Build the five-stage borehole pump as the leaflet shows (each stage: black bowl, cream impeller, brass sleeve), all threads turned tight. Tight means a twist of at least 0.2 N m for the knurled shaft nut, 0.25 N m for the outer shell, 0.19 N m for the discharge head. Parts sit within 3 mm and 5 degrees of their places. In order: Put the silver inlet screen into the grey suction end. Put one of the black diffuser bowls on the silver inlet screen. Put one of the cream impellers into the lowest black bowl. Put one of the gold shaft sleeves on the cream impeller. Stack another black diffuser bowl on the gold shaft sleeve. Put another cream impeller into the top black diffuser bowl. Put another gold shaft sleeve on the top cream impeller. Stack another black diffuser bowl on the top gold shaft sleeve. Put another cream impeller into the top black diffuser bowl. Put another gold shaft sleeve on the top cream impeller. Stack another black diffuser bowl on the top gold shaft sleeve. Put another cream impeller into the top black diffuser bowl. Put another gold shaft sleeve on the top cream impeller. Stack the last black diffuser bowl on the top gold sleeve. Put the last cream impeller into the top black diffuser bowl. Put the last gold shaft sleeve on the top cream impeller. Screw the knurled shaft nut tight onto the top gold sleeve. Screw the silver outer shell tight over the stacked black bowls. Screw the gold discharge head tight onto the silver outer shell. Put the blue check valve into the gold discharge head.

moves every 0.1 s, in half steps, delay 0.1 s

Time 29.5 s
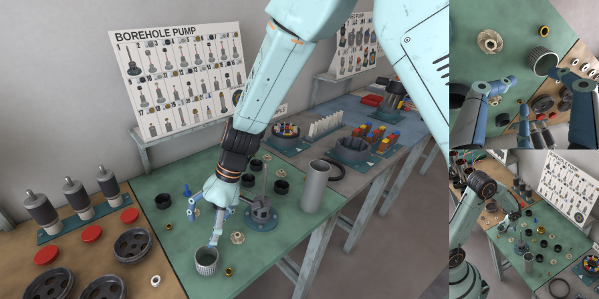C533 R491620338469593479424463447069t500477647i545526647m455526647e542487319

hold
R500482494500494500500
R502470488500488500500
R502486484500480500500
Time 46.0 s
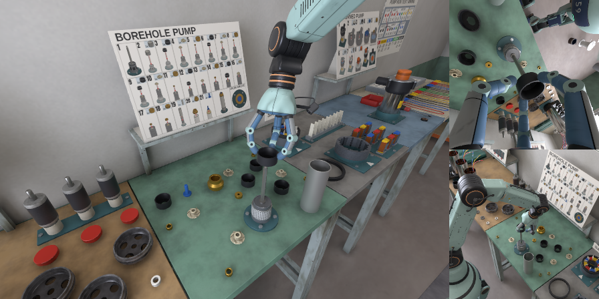C533 R529581363484593466460462416046t500477647i531517647m469516647e563477314

R500596500
R500594500
R500588498
R500576500
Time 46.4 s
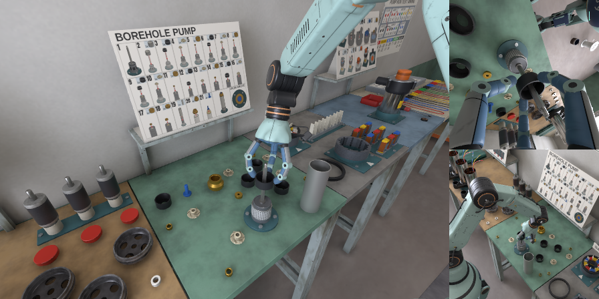C533 R529601363483592464461461417046t500477647i531517647m470516647e560484324

R500556500
R500538500
R500518500
hold
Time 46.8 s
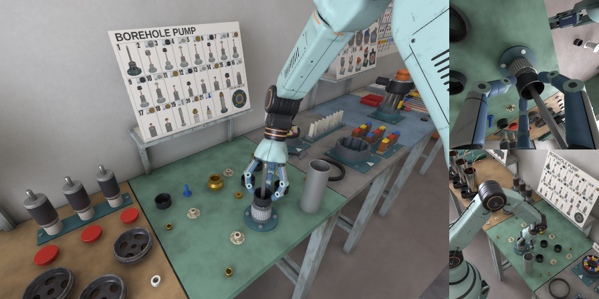C533 R529614363483592465461461417046t500477647i531517647m470516647e557490331

hold
hold
hold
Rt500495500i512507500m488507500
Ri513508500m487508500
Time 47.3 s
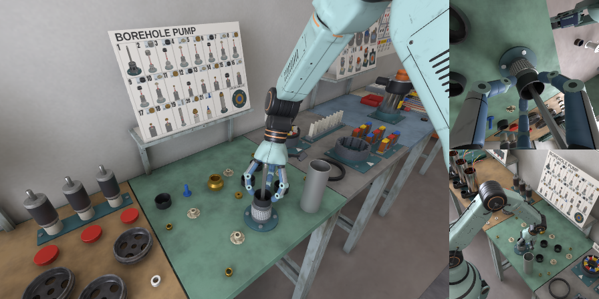C533 R529615363483592465460461417046t500477647i531517647m470516647e557490331

Ri514508500m486508500
Ri507504500m493504500
Ri499499500m501500500
Ri496498500m504498500
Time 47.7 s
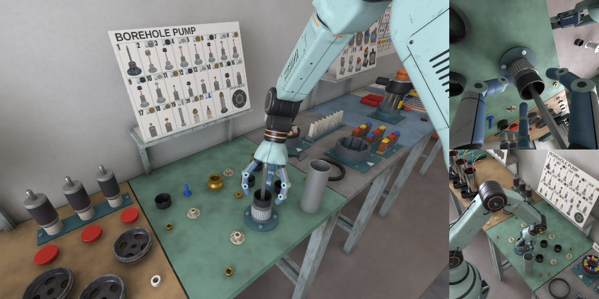C533 R529615363483592465460461417070t500472647i544525647m456524647e557490331

Ri495498500m504498500
hold
hold
Rm501500500
